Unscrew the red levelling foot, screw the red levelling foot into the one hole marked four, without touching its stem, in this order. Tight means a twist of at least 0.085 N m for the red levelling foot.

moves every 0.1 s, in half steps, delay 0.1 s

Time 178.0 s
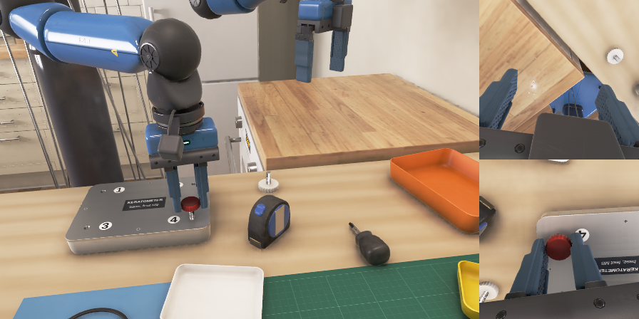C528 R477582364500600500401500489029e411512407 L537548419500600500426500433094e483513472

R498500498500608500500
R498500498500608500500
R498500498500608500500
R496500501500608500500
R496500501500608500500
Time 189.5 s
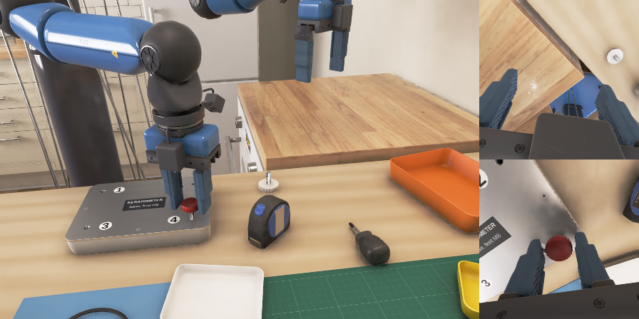C528 R477583364500600500598500478037e411512407 L537548419500600500426500433094e483513472

R498500500500392500500
R500500500500392500500
R500498500500392500500
R500498500500392500500
R500500500500394500500
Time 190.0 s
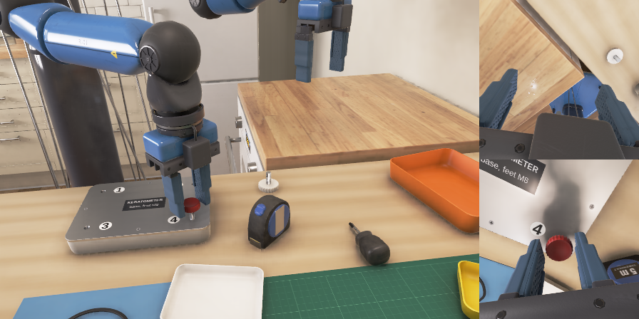C528 R477583364500600500568500573037e411512407 L537548419500600500426500433094e483513472

R500500500500394500500
R498500500498392500500
R498500500498392500500
R500500502500392500500
R500498500500392500500
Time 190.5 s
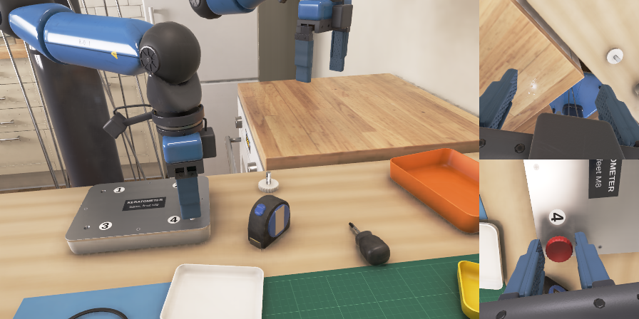C528 R477583364500600500471500596037e411512407 L537548419500600500426500433094e483513472

R500498500500392500500
R500500500500392500500
R500500500500392500500
R500498500500392500500
R500498500500392500500
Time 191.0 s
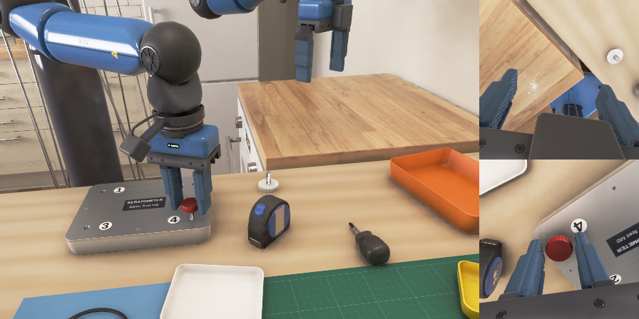C528 R477583364500600500403500523037e411512407 L537548419500600500426500433094e483513472

R498500500500394500495
R498500500500394500500
R500500500500400500495
R500500500500438500500
R500500502500478500500
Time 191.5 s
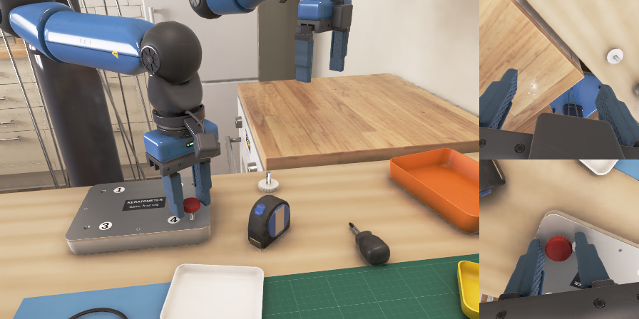C528 R477583363500600500426500433033e411511407 L537548419500600500426500433094e483513472

R500500502500496500495
hold
R498498500500502500495
hold
R498498500500500500495
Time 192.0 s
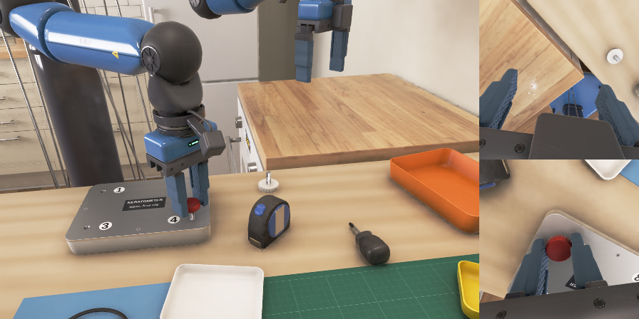C528 R477583364500600500429500430029e411512407 L537548419500600500426500433094e483513472

hold
R500498500500500500504
hold
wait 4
R498496500
hold
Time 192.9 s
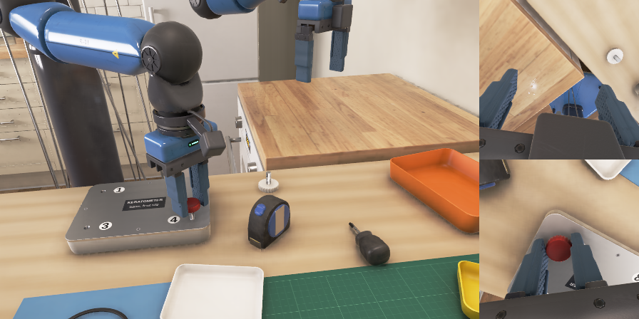C528 R477583364500600500429500430029e411511407 L537548419500600500426500433094e483513472

hold
hold
R498496500500546500500
R498496500500594500500
R500496500500608500500
R500498500500608500500
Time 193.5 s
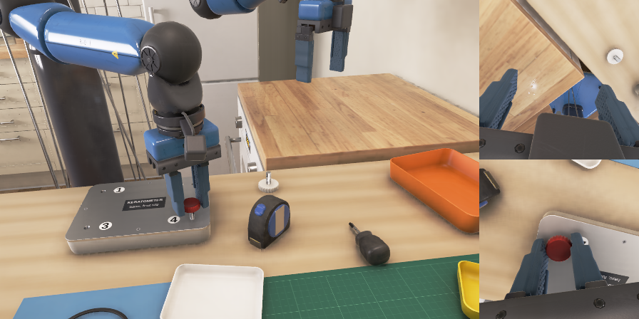C528 R477583364500600500409500459029e411512407 L537548419500600500426500433094e483513472

R498498500498606500500
R498498500498606500500
R498498500500608500500
R498498500500608500500
R500498500500608500500
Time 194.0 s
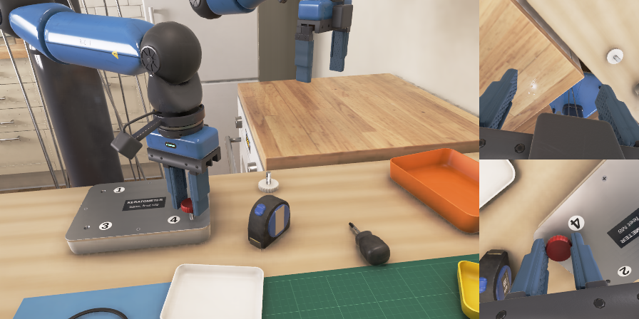C528 R477583364500600500419500558029e411512407 L537548419500600500426500433094e483513472

R500498500500608500500
R500498500500608500500
R500498500500608500500
R498498500500608500500
R498498500500608500500
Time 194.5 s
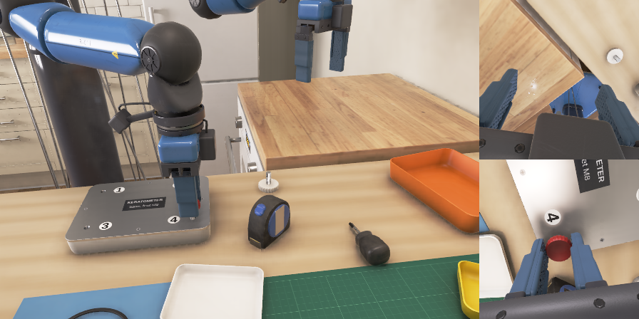C528 R477583364500600500510500600029e411512407 L537548419500600500426500433094e483513472

R500498500500608500500
R500498500500608500500
R500498500500608500500
R500498500500608500500
R498498500500608500500
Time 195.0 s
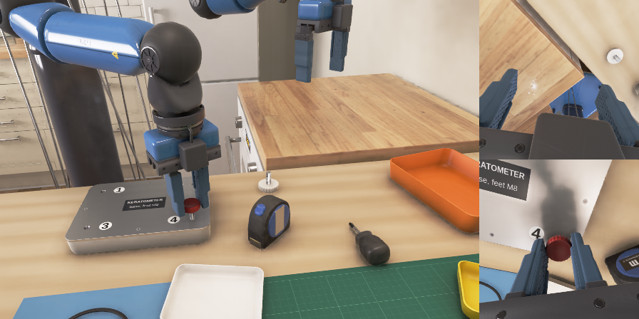C528 R477583364500600500591500541029e411512407 L537548419500600500426500433094e483513472

R498498500500608500500
R498498500500608500500
R498498500500608500500
R500498500500606500500
R500498500500608500500
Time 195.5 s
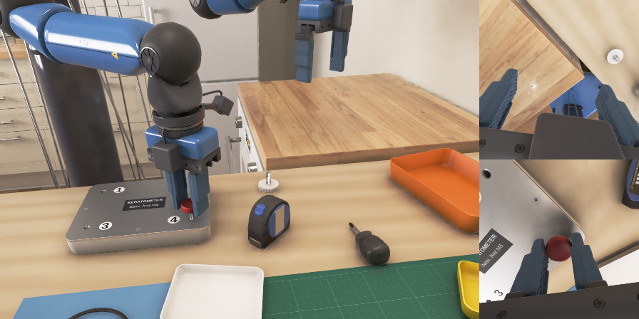C528 R477583364500600500582500442029e411512407 L537548419500600500426500433094e483513472

R498498500500608500500
R498498500500608500500
R498498500500608500500
R498498500500600500510
R498498500500562500508
